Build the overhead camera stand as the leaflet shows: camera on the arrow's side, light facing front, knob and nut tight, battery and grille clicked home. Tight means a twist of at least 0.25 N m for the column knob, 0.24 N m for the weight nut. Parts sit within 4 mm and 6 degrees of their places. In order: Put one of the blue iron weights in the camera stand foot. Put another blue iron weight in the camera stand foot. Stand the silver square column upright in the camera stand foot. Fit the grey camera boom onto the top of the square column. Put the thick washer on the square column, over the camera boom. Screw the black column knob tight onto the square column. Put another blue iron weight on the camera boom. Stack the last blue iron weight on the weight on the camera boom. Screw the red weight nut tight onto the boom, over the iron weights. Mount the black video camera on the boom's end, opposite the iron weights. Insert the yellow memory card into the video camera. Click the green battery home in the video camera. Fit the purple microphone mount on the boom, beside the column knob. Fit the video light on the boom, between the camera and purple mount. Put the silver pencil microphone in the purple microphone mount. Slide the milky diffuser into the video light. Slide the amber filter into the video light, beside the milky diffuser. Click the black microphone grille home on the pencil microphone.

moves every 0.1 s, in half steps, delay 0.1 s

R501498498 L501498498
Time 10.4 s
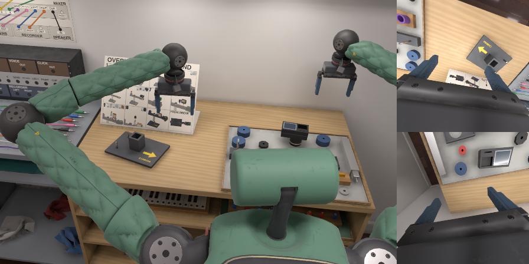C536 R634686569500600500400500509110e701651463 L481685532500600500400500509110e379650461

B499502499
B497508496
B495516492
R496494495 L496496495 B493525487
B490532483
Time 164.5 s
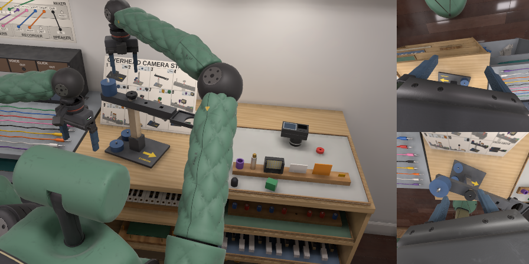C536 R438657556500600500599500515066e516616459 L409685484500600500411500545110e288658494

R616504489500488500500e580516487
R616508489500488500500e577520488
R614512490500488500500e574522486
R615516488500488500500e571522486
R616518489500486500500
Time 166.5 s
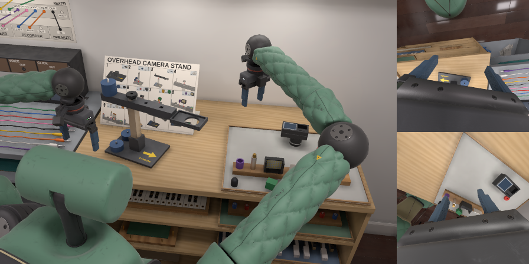C536 R555685549500600500581500559066e589640428 L409685485500600500411500545110e287659493

R606542490500488500500e528542490
R609542490500488500500e528544490
R606542490500488500500e524542492
R609546490500488500500e522542495
R606548490501488498500
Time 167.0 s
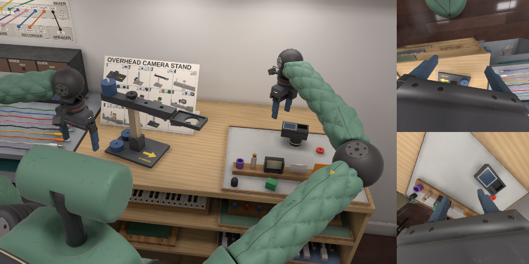C536 R583696547500600500574501568066e599649422 L409685485500600500411500545110e287659493

R605550489501488498500
R601550491500488500500
R602556490500490500500
R599562490501490498500
R592566490501492498500
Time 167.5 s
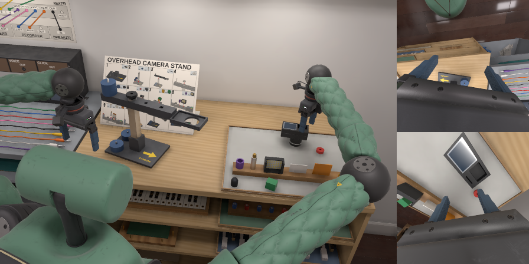C536 R610711545500600499566501575066e605659418 L409685485500600500411500545110e287660493

R584570492500494500500e502546516
R564566494e498540518
R539554494
R517534496
R507512497
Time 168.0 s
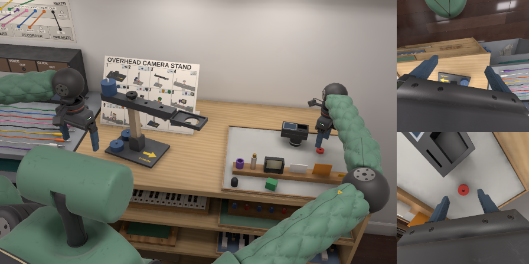C536 R626727544500600499564501577066e607668418 L409685485500600500411500545110e287660493

hold
hold
R499498497
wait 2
R498498499
hold
R499498497
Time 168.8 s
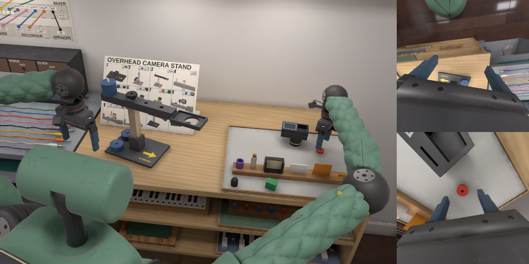C536 R627728544500600499564500577066e607669419 L409685485500600500411500545110e287660493

hold
hold
R500512496502498501482
R500526496
R500536496500500500500
R499534497
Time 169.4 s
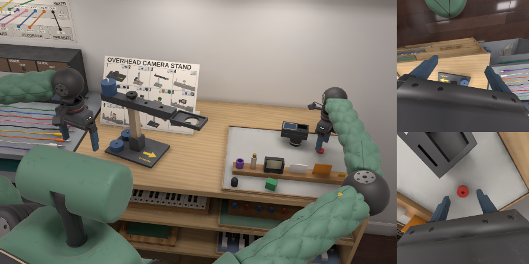C536 R627731544500600500563500578052e608670418 L409685484500600500411500545110e287660493

R499528497
R500520496
R499510497
R499502497
hold
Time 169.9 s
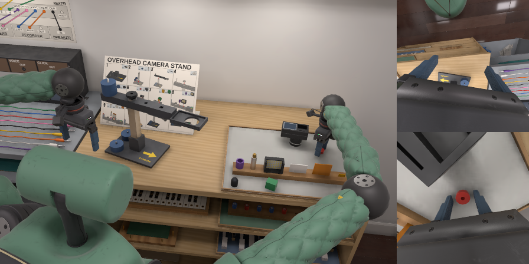C536 R627738544500600500563500577048e609674418 L409685485500600500411500545110e287660493

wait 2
R499496497500500500460
R499496497500500500460
R499498497500500500460
R499498497500500500470
hold
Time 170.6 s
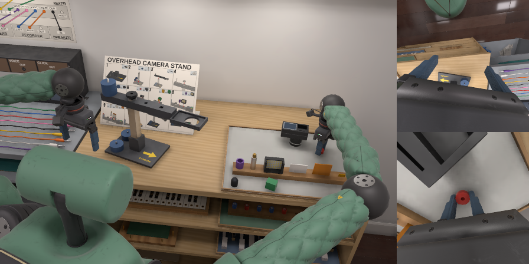C536 R626738544500600499563500577030e608674418 L409685485500600500411500545110e287660493

R501490498
R501478498502498501500
R499456497502492501500
R496438495500486500500
R487414499500478500500
R477396499500474500500e479460518
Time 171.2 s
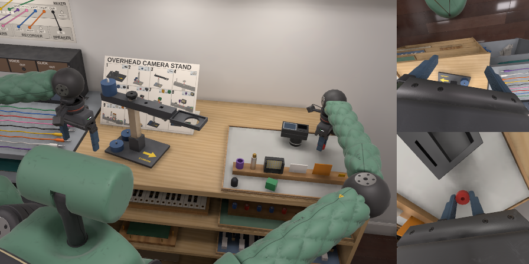C536 R626729544500600500558500582030e608669418 L409685484500600500411500545110e287660493

R466390502500470500500e476454515
R457392501500468500500
R444396502500466500500
R437406502500468500500
R426410504500466500500
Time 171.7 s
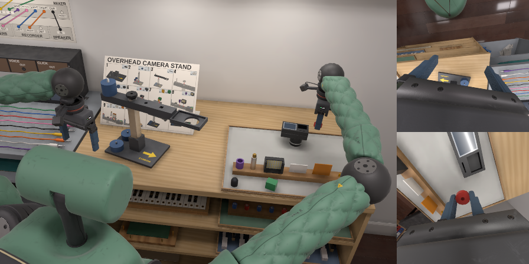C536 R616705545500600500535500594030e605658418 L409685484500600500411500545110e287660493

R419416505500464500500
R411424505499462502500
R409430505499462502500
R406436506500462500500e467474533
R401440505500462500500e464470534
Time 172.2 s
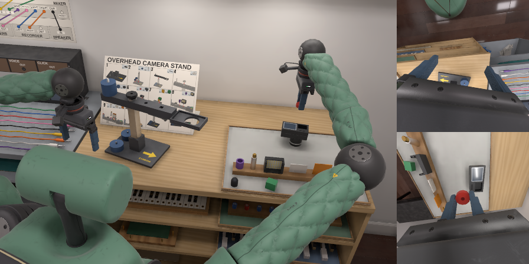C536 R592682547500600500500500600030e598648422 L409685485500600500411500545110e287660493

R401448505500462500500e463476536
R396450507500460500500e462482540
R394454505499460502500e461486542
R394458505499462502500e458486542
R391462506499460502500e457488541
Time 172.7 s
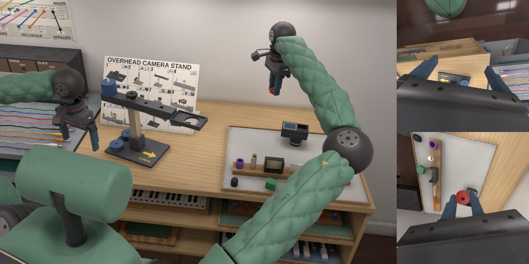C536 R569671549500600499469501595030e592642427 L409685485500600500411500545110e287660493

R393464507500460500500e456490543
R391468506500460500500e454490546
R391472506500460500500e452494545
R389474507501460503500e450494548
R390476508501460503500e446496551
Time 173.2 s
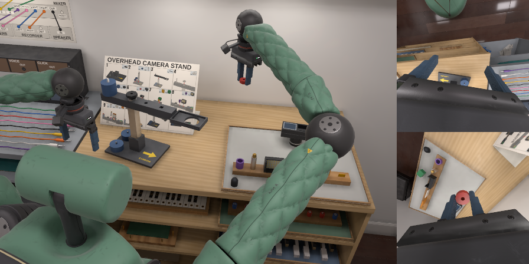C536 R540663551501600499437501578030e581637435 L409685485500600500411500545110e287659493

R391478506500460500500e443496551
R390482505500460500500e439498551
R386482507500460500500e435498553
R386484507500462500500e430498553
R386484507500462500500
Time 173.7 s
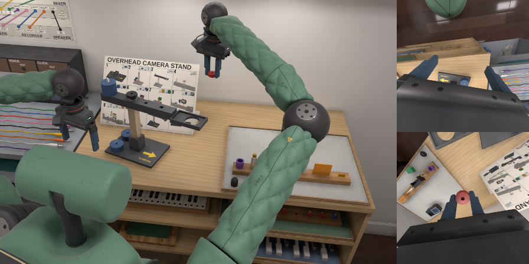C536 R508658554501600499412501548030e565633447 L409685485500600500411500545110e288659493

R387486506502462501500
R390488505502462501500
R387490506500462500500
R386494507500464500500
R384494506500464500500e410504547
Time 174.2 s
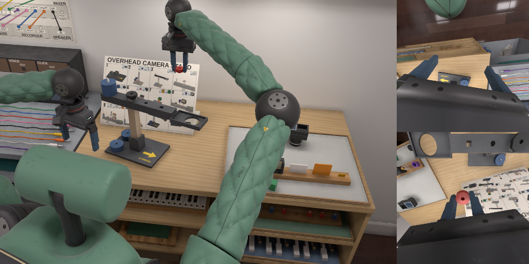C536 R482655556501600499402501519030e551633456 L409685485500600500411500545110e288659493

R387496506500466500500e408504543
R384496506500466500500e402508541
R389500507502468501500e403512540
R386500507502468501500e399514539
R391502506500470500500e396514535
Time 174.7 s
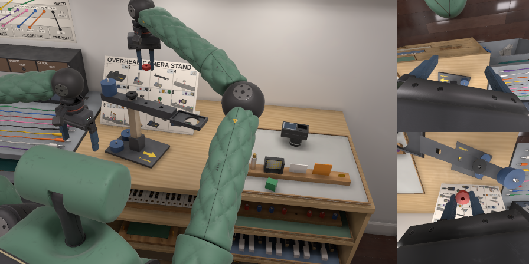C536 R451655559501600499401501488030e530633465 L409685485500600500411500545110e288659493

R387506506500472500500e388516533
R392510504502480501500e393518529
R400512504502488501500e397520524
R424512503
R451514502
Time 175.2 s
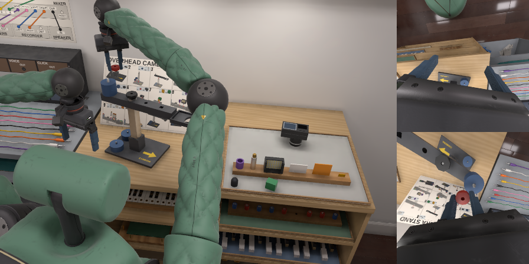C536 R421658562501600499406501467030e503635472 L409685485500600500411500545110e288658493

R479506499
hold
hold
hold
hold
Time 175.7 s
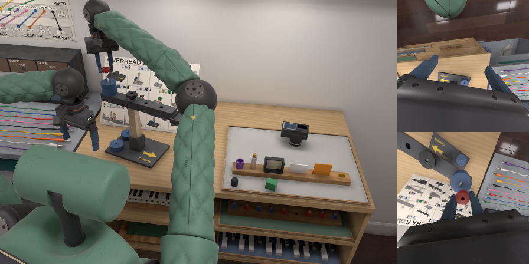C536 R416660562501600500405501467030e500636472 L409685485500600500411500545110e288658493

hold
hold
hold
R503496495
hold
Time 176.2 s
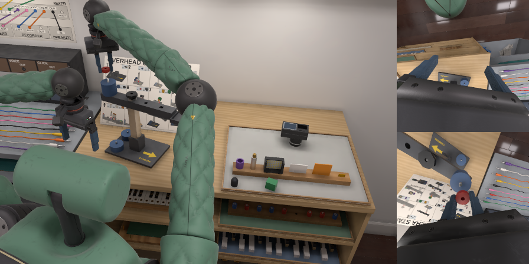C536 R416660562501600500405501467030e500636472 L409685485500600500411500545110e288658493

hold
R500496496500498500500
R504498491
R507500478
R509506475
R508510477
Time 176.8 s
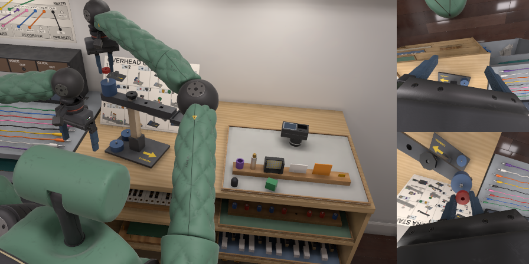C536 R417660561501600500406501467030e503635472 L409685485500600500411500545110e288658493

R504514486
R502512494
R500510496
R500508496
R502506497
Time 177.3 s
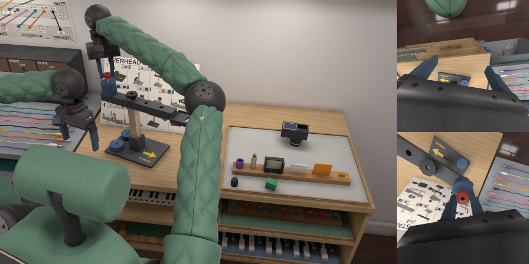C536 R418664558501600500406501467030e507637472 L409685485500600500411500545110e288659493

R502508497
R500510496
hold
hold
R499494497
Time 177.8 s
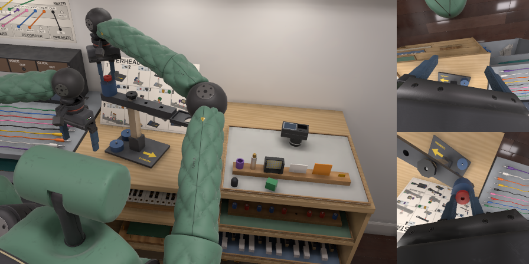C536 R418666558501600499406501467029e508638472 L409685485500600500411500545110e288659493

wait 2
R499498497
R499500497500508500500
R500502496503544499500
R500502496503584499500
R501502498502606501500e482486495
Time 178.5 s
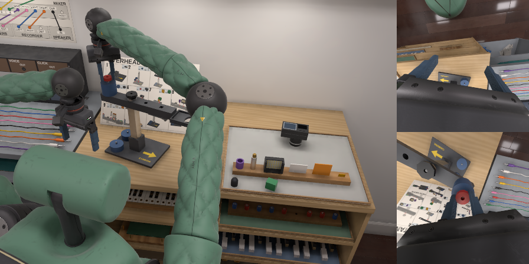C536 R418666558501600500401501486029e508636472 L409685485500600500411500545110e288659493

R499502497502608501500
R499502497503610499500
R499502497502610501500
R499502497502612501500
R499500497503610499500e478482493
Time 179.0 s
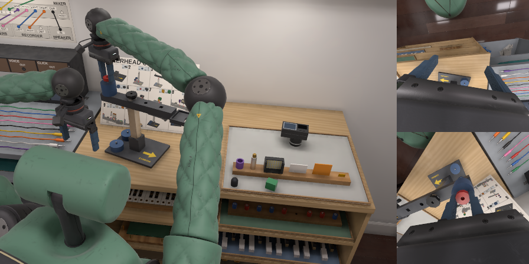C536 R418666558501600500426501568029e506631469 L409685484500600500411500545110e288659493

R498500499503612499500
R498500499503612499500
R498500499503610499500e474482488
R498500499503610499500
R498500499503610499500
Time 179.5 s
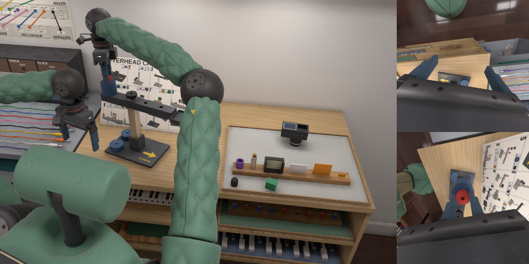C536 R418666558502600499515501599029e503624465 L409685484500600500411500545110e288659493

R498500499504610500500
R498500499504612500500e469480489
R498500499503612499500
R498500499503612499500
R500500500503608499500e463482488
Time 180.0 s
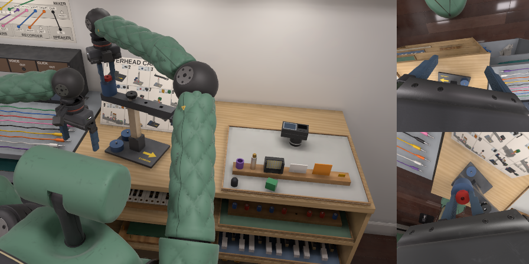C536 R418667558501600499591499542029e499616460 L409685484500600500411500545110e288659493

R500500500503606499500
R500500500503604499500e467492495
R500500500503600499500e481506504
R501500498503600499500e488514511
R501500498503602499500e488516511
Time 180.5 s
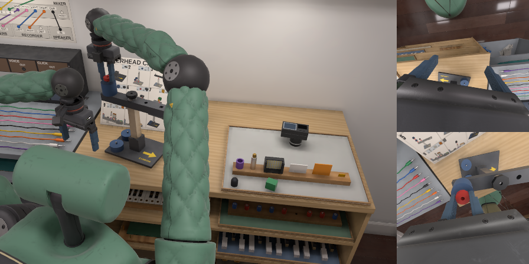C536 R418667558501600499588499453029e494610456 L409685484500600500411500545110e288658493

R501500498503600499500e485512509
R499500497503600499500e486512510
R499500497503602499500e490514512
R501500498503600499500e488514511
R501500498503602499500e491518513
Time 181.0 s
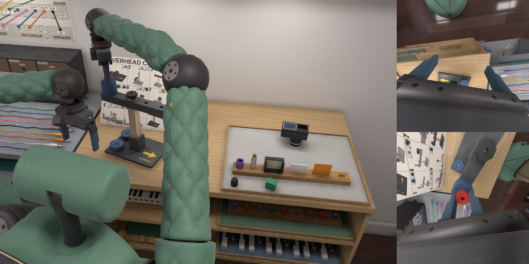C536 R418667558501600499519499402029e494610456 L409685485500600500411500545110e288658493

R501500498503594499500e490516512
R502500497503562499500
hold
R502500497501506498500
hold
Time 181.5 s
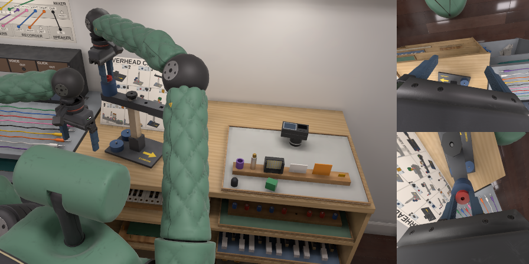C536 R418667558501600500457500410029e494609455 L409685485500600500411500545110e288658493

R501500498
R501500498503500499514
hold
hold
R502498497500500500500
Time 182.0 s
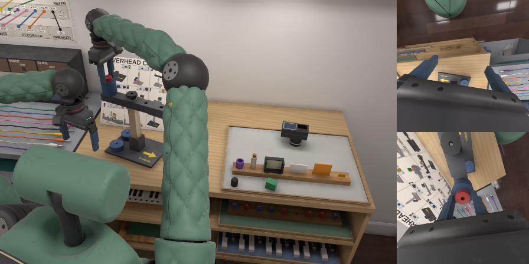C536 R418667558501600500456501410043e493609455 L409685485500600500411500545110e288658493

R503496495500492500500
R503496495500456500500
R502496497500414500500
R499498497498392499500
R501498498498388499500
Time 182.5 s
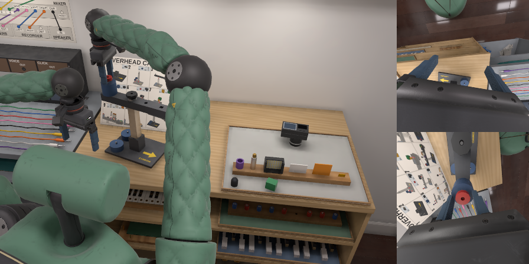C536 R418667558501600500485500401043e496611457 L409685484500600500411500545110e288658493

R500498496497388501500
R502496497499386502500
R500496496499388502500
R500496496500388500500
R500498496500390500500
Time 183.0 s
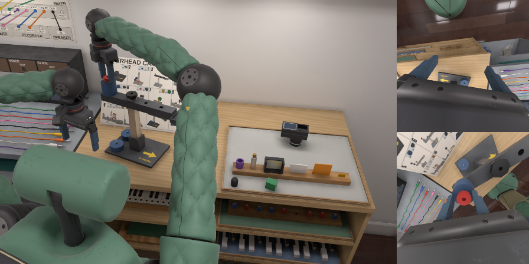C536 R418667558501600500576499435043e503620463 L409685485500600500411500545110e288658493

R500498496498388499500
R500498496498386499500e494540525
R500498496497388501500
R502498497499390502500
R502498497499390502500
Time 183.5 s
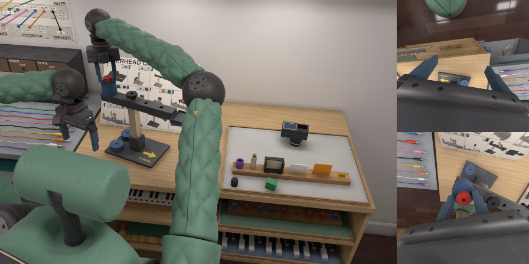C536 R418667558502600500595499530043e506628468 L409685485500600500411500545110e288658493

R502496497500386500500
R499496497500386500500
R500496496498388499500
R500498496498388499500e485530516
R502498497498386499500
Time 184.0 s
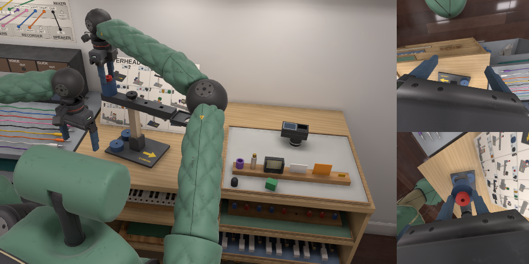C536 R418667558501600500527500596043e508635471 L409685485500600500411500545110e288658493

R502498497497390501500
R502498497499390502500
R499496497499386502500
R500496496498388499500
R500496496498386499500
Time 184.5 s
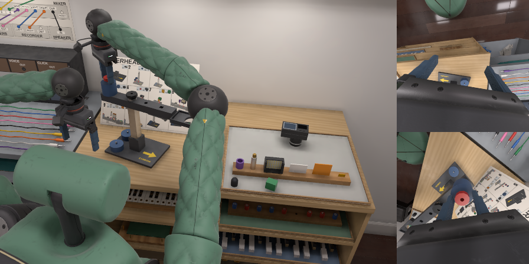C536 R418667558501600500433501574043e509641474 L409685485500600500411500545110e288658493

R500498496500386500500
R502498497500396500500
R502496497500432500500
R499496497500472500500
hold
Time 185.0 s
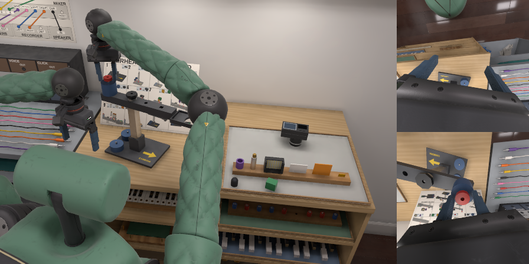C536 R418667558501600500400501495043e509646476 L409685485500600500411500545110e288658493

R500498496
R502498497500502500460
R502498497500500500460
R502496497500500500460
R500496496
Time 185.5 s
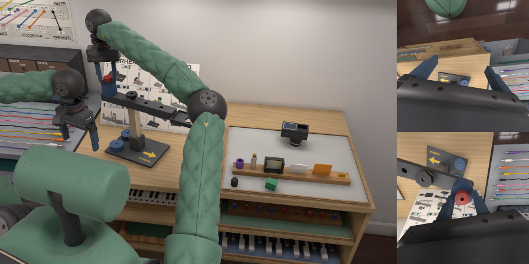C536 R418667558501600500400501493033e508646476 L409685485500600500411500545110e288658493

R500496496500500500490
R499496497500500500490
R499496497500508500490e481494500
R498496496500546500500e479450481
R500496496500586500500e477432473
R500496496503608499500
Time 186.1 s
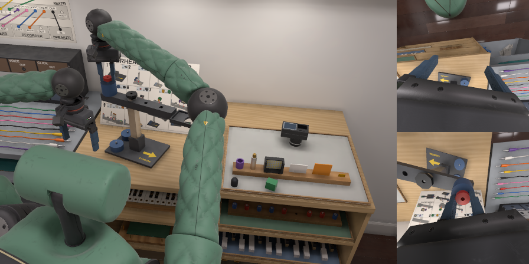C536 R418667558501600500400501505031e508641474 L409685485500600500411500545110e288658493

R499496497503614499500
R499496497502614501500
R499496497502616501500e477480492
R499496497502616501500
R498496499503614499500
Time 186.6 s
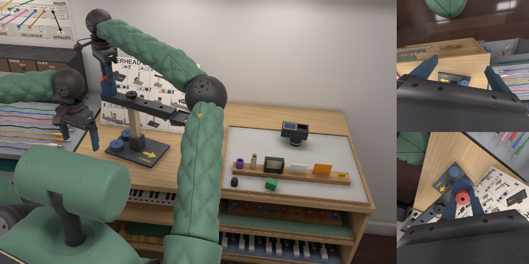C536 R418667558501600500450501587030e506630469 L409685485500600500411500545110e288659493

R498496499503612499500
R498496499503614499500
R498496499503608499500
R498496499504606500500
R498496499504608500500
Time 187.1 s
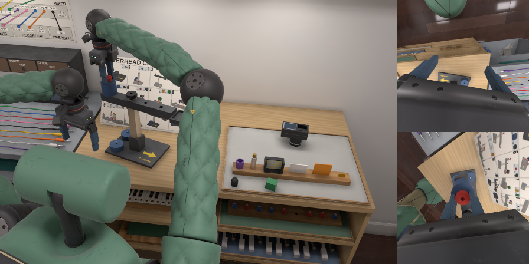C536 R418667558502600499546500589030e504623465 L409685484500600500411500545110e288659493

R498496499504612500500
R498496499503612499500
R498496499503614499500
R498496499503614499500
R498496499503612499500e461480487
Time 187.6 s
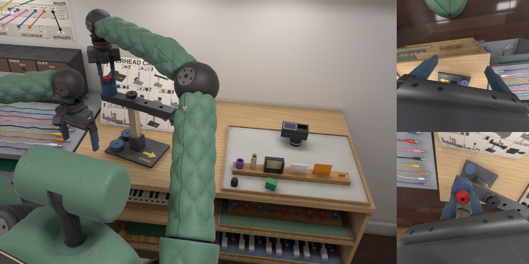C536 R418667558501600499600499509030e500617461 L409685485500600500411500545110e288659493

R500496500503614499500
R500496500503612499500
R501496498503608499500e476502501
R499496497503604499500e481508507
R501496498503600499500e488514511
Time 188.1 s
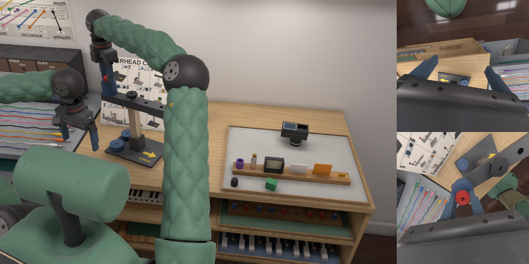C536 R418667558501600499562499421030e494610456 L409685485500600500411500545110e288659493

R499496497503598499500e490518515
R499496497503600499500e490518515
R499496497503598499500e489516514
R500496496503594499500e488514511
R500496496503562499500
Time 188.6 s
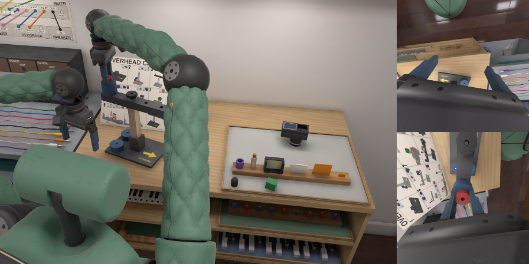C536 R418667558501600499477499403030e494610456 L409685485500600500411500545110e288658493

hold
hold
hold
R501496498500500500512
hold
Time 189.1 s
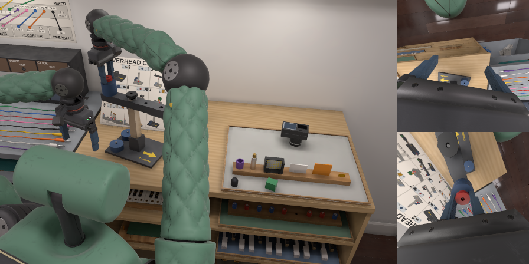C536 R418667558501600499451500413030e494609455 L409685485500600500411500545110e288658493

hold
hold
R503496495503480499500
R502496497500436500500
R502498497500400500500
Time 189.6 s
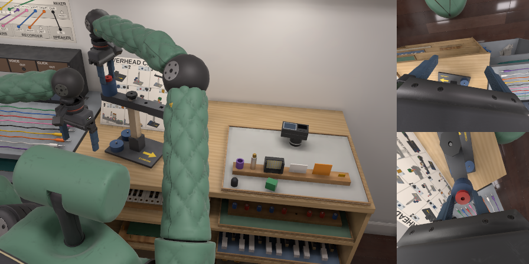C536 R418667558501600500461501408042e494610456 L409685485500600500411500545110e288658493

R501500498497388501500
R502498497498384499500
R500498496500386500500
R500496496499384502500
R500496496497388501500
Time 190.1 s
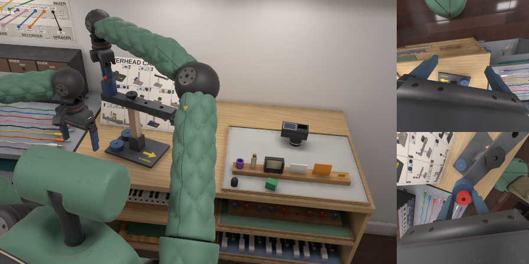C536 R418667558501600500556499417042e501618462 L409685485500600500411500545110e288658493

R502498497498384499500
R502498497500386500500
R502496497500388500500
R500498496499386502500
R500498496497386501500
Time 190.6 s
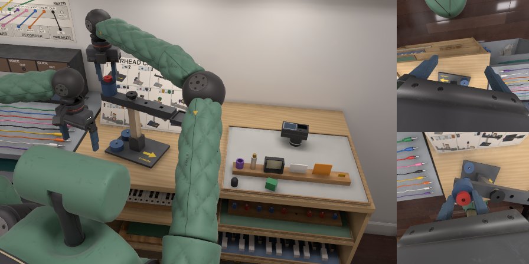C536 R418667558501600500599499516042e506628468 L409685485500600500411500545110e288658493

R501498498498384499500e490536520
R499496497500386500500
R500496496499384502500
R502496497497388501500
R502498497498386499500
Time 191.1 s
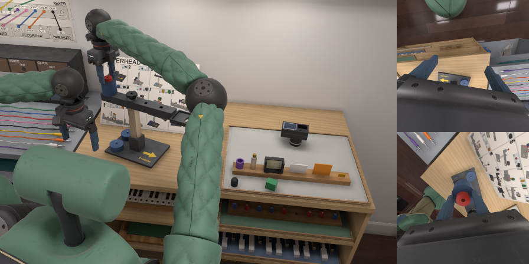C536 R418667558501600500546500589042e507634471 L409685484500600500411500545110e288658493

R500498496500384500500
R500498496500384500500
R502496497499388502500
R500498496497386501500
R500498496498386499500
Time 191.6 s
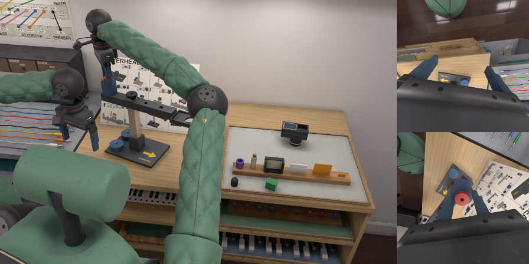C536 R418667558501600500440501580042e509642474 L409685485500600500411500545110e288658493

R499498497500384500500
R500496496498386499500
R502496497498386499500e482518510
R500496496498386499500
R502496497499384502500
